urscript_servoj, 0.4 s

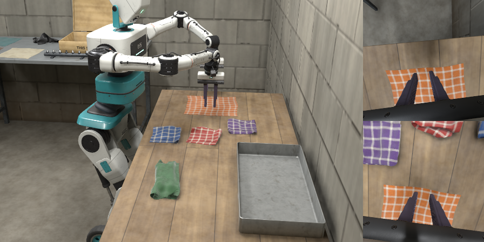R joints 89 -4 -93 64 92 -86 -33, 486 78 59, -1 3 -100, -98 -18 0, 34. L joints 112 61 -121 107 97 -76 -34, 435 323 59, -1 -1 -100, 97 24 -1, 34. Torso joints 334. Base. Camera 914 -1910 876, -25 88 -41, 96 28 0
servoj([1.5550, -0.0639, -1.6198, 1.1232, 1.5995, -1.4934, -0.5677]) # right
rq_move(188) # right
servoj([1.9469, 1.0703, -2.1117, 1.8637, 1.6932, -1.3226, -0.6007]) # left
rq_move(188) # left
set_torso([0.334])
set_base([0.000, 0.000, 0.0000])

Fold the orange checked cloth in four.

servoj([1.5507, -0.0741, -1.6206, 1.1139, 1.5961, -1.4895, -0.5673]) # right
servoj([1.9413, 1.0718, -2.1095, 1.8562, 1.6811, -1.3236, -0.6667]) # left
set_base([0.000, 0.000, 0.0003])
